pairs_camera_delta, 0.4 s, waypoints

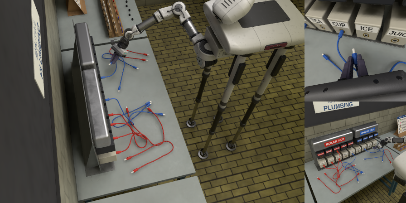R -273 -275 2044, -53 77 36, -66 -64 39, 12. Base. Camera 1640, 3 -57 -82

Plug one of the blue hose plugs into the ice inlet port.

position x=-6 y=+1 z=-1 rotation rx=-0.1 ry=+2.2 rz=+3.6 grip=-12 | base forward=+0 left=+0 turn_left=+0.0
